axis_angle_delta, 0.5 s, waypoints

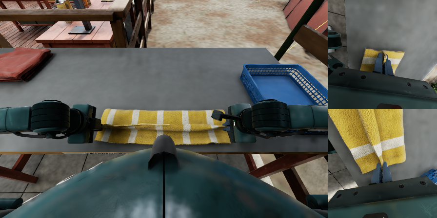R 355 -230 812, 42 -1 -91, 91 1 41, 5. L 353 238 814, 42 -1 -91, 91 1 42, 3. Base. Head 0 52. Camera 104 0 1240, 62 0 -79, 0 -100 0

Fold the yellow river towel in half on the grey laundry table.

right position: -0.8 -0.1 -0.1; rotation: 0.05 1.00 -0.01 3.2; gripper: 0.0
left position: -0.5 0.2 -0.1; rotation: -0.01 1.00 -0.05 2.8; gripper: 0.0
base: 0.0 0.0 0.0
